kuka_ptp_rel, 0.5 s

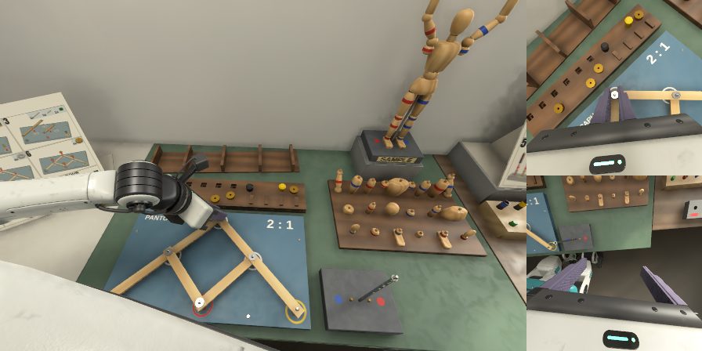R joints 101 85 -70 132 -67 112 -128, 280 -342 300, 0 0 -100, 0 -100 0, 128. L joints 36 67 -61 134 -136 68 42, 395 216 63, 40 -18 -90, -41 -91 0, 17. Torso joints 339. Base. Head 16 50. Camera 144 21 564, 62 18 -76, 28 -96 0

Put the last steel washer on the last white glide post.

L: PTP_REL {A1 -0.06, A2 0.03, A3 -0.02, A4 0.01, A5 -0.12, A6 -0.08, A7 0.04}
L: GRIP(32.5)
